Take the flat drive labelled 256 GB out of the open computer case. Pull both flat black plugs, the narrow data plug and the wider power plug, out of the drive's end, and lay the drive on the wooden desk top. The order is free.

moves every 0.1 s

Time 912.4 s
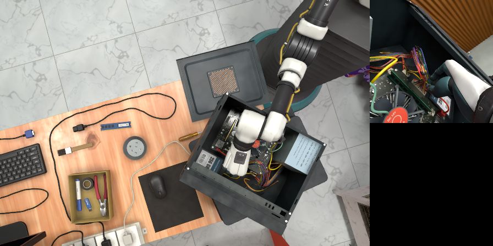C587 R547752228496598479480479404000t515538624i516553626m506543574r490540566l478539559e596726325

Ri501495499
Rt500504500i501495498
R501496503498501500500t500507500i501496499
R501491508494501498500t500507499
R500487512491500496500t500507499
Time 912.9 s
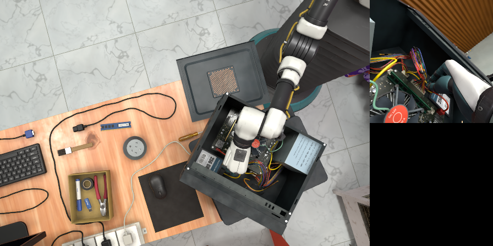C587 R547751229497597476479476405000t515540626i517551626m506543574r490540566l478539559e596728327

R499483514491500496500t501506498i500496499
R499479511t501510496i501492497m500500498r500500498l501500499
R500477507500499500500t502515494i502487495m500500497r500500497l501500497
R500476503505498501500i502487495m500500497r500500497
R500476502507498503500t502517495i502488495m500500497r500500497l501500497
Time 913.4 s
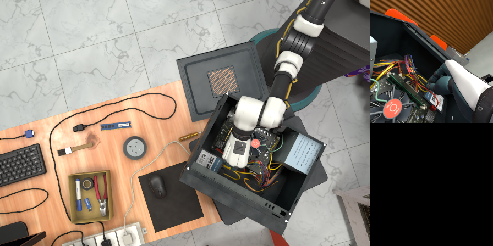C587 R545740233500596472480473406000t514540625i517549625m506543571r490540563l479539557e594729329

R500475502508498503500m500500497r500500497l501500498
R500475502508498503500m500500497r500500497l500500498
R500475503508497504500t501504499i499502501m500500497l500500498
R501476504508496504500t501503498i500499499m500501500r500501500l500501500
R504479508507494504500m500500502r500501502l500500502
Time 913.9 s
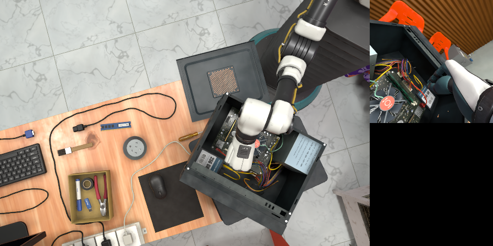C587 R545729235495599485486485402000t513540625i517550625m506544568r490540560l479540555e592721323

R508485513507490504500i501499499m500500504r500501503l500500503
R512492517506488505500t501503499i500502501m500500504r500500503l500499503
R513497519505487505500t501503499m500500503r500500503l500500503
R514503519504488504500m500500502l500500502
R513506519503490504500t501507498i500497499
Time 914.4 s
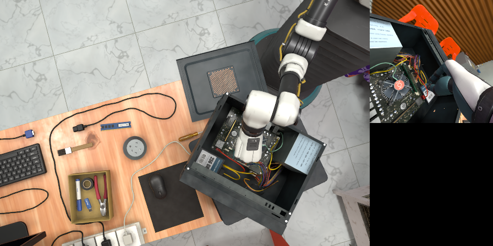C587 R549727243489599492505493400000t514539625i517552626m506544573r490540565l478539559e593722323

R512509517503490504500t501507498i501496498m500500498r500500498l501500498
R511511514503490505500m500500497r500500497
R507514509503490505500t501504499i501500500
R502517502502492504500t501502499i500502500m500500501r499500500l500500501
R499516498502493504500i499503500m500500502r500500502
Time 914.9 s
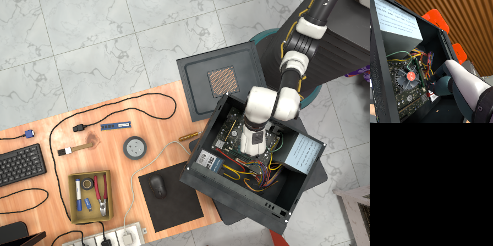C587 R552735249482598494523499403000t514539625i518550625m506544571r490540563l479539557e595727326

R498513497501495503500i499502500m500500503r500500503l500500502
R499507497501497502500t501501500i500504501
R499503497t501493500i499512502
R500497497t501484500i498522502m500500501r500500501l500500501
R499491498t501482499i498523500
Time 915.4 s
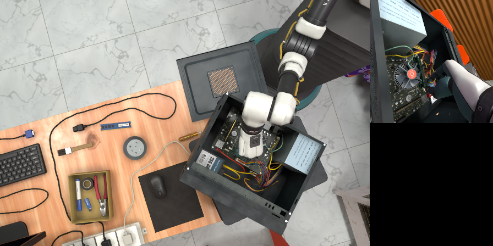C587 R551738247480598495527500404010t515529625i516564628m506544574r490540566l479539559e595727326

R498486498
R497484497i499506498
R495486497500499501500t500499500
R493490496500497503500
R490494496501496504500t500489500i500511500
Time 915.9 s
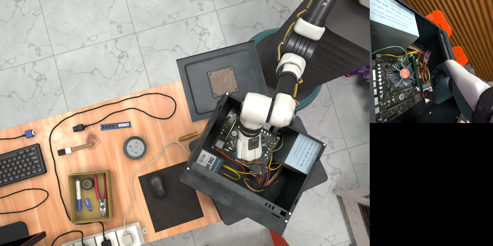C587 R548732245478597494530501404024t515520624i515574625m506544574r490540566l479539560e592723324

R489497495501496504500t500478500i500523500
R488499495501496505500i500520500
R488501495501495505500t500488500
R488500495501495505500
R489499495501496504500
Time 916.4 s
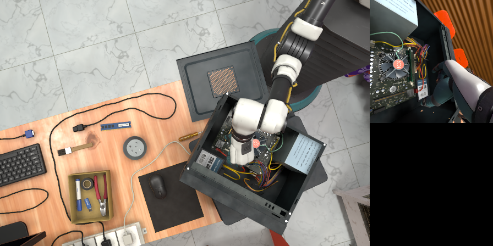C587 R541733243471596495536506407056t515499624i515595626m506544574r490540566l479539560e588718322

R493499496500497503500
hold
hold
R502498501500500501500
hold
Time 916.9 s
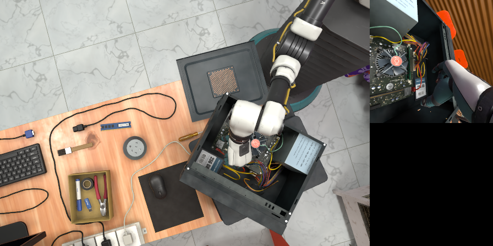C587 R539733242469595494539507408056t515498624i515595626m506544574r490540566l479539560e586717322

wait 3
R501498500
hold
hold
R502498500
hold
hold
R504500497496506496500t500512500i500489500
R506502494492511492500
R507504493491514490500t500512500i500490500
